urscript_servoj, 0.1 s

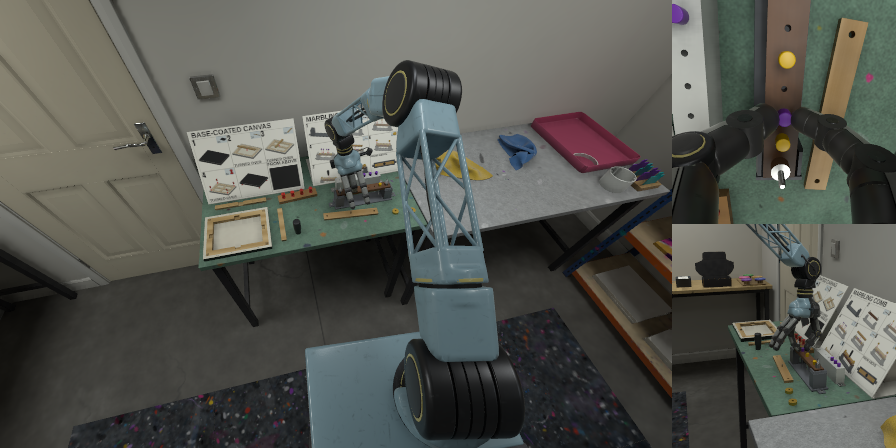R joints 7 61 19 76 -34 54 -160, 845 8 95, -7 -18 -98, -99 -9 9, 8, tips 0 -16 176, 30 110 168, 0 16 178, -30 109 168. Torso joints 607. Camera 13 193 955, 60 -8 -80, -14 -99 0
servoj([0.1189, 1.0717, 0.3277, 1.3215, -0.5869, 0.9498, -2.7988])
rq_move(241)
set_thumb([0.000, -0.016, 0.176])
set_index([0.030, 0.110, 0.168])
set_middle([0.000, 0.016, 0.178])
set_ring([-0.030, 0.109, 0.168])
set_torso([0.607])

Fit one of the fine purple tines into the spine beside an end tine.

servoj([0.1188, 1.0726, 0.3277, 1.3220, -0.5871, 0.9476, -2.7983])
rq_move(239)
set_thumb([0.000, -0.017, 0.176])
set_index([0.030, 0.109, 0.169])
set_middle([0.000, 0.017, 0.178])
set_ring([-0.030, 0.110, 0.168])
